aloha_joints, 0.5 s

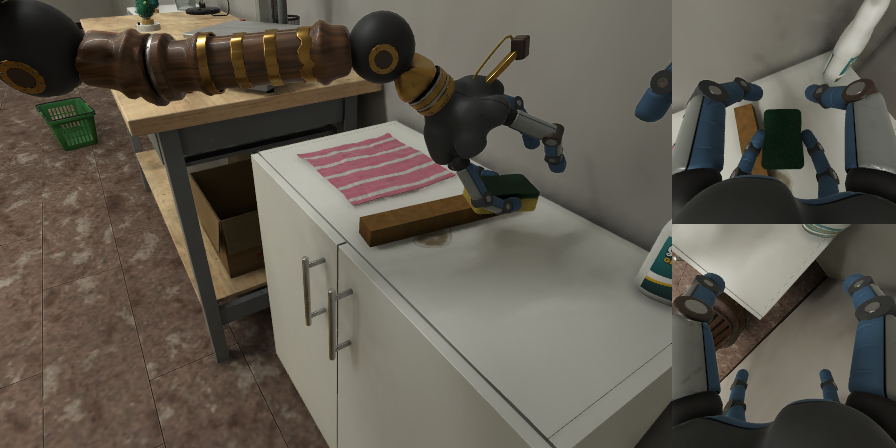R joints 39 56 -60 87 51 -111 122, 764 -278 295, 1 2 -100, -3 -100 -2, 195, tips 0 -110 179, 109 0 179, 0 109 179, -109 0 179. L joints 25 29 -57 80 17 -44 143, 872 7 127, 71 -34 -62, 8 -83 55, 87, tips 0 53 179, 53 0 179, 0 -54 179, -54 0 179. Torso joints 508. Camera 354 -333 414, 41 71 -57, 86 -50 0
[0.434, 0.497, -1.003, 1.393, 0.300, -0.766, 2.498, 0.45, 0.000, 0.053, 0.179, 0.053, 0.000, 0.179, 0.000, -0.054, 0.179, -0.054, 0.000, 0.179, 0.679, 0.970, -1.049, 1.512, 0.887, -1.933, 2.131, 1.00, 0.000, -0.110, 0.179, 0.109, 0.000, 0.179, 0.000, 0.109, 0.179, -0.109, 0.000, 0.179, 0.508]

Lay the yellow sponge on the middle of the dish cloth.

[0.587, 0.386, -0.940, 1.510, 0.159, -0.842, 2.551, 0.44, 0.000, 0.053, 0.179, 0.053, 0.000, 0.179, -0.001, -0.052, 0.178, -0.051, 0.000, 0.178, 0.678, 0.969, -1.050, 1.510, 0.885, -1.932, 2.130, 1.00, 0.000, -0.110, 0.179, 0.109, 0.000, 0.179, 0.000, 0.109, 0.179, -0.109, 0.000, 0.179, 0.509]
